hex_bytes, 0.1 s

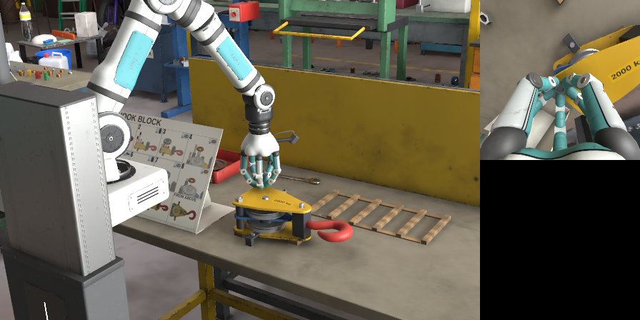R 30 715 1708, 0 100 0, -67 0 -74, 19, tips 0 -16 146, 16 -4 146, 10 14 146, -10 15 146, -16 -5 146. Base. Camera 833, -1 35 94, 100 4 0

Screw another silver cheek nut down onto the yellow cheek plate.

8008008007FD8025CADF98008008008087F380180C8108077EA8128077F07F8805800800800
